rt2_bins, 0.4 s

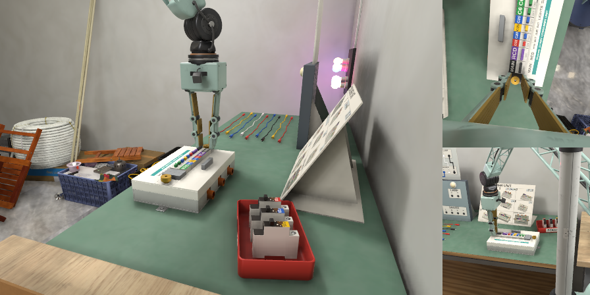R 598 700 943, 1 1 -100, -100 -1 -1, 31. Base. Camera 937 -92 1202, -32 89 -31, 94 34 0

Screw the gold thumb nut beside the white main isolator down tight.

0 129 128 128 128 128 128 210 128 128 128
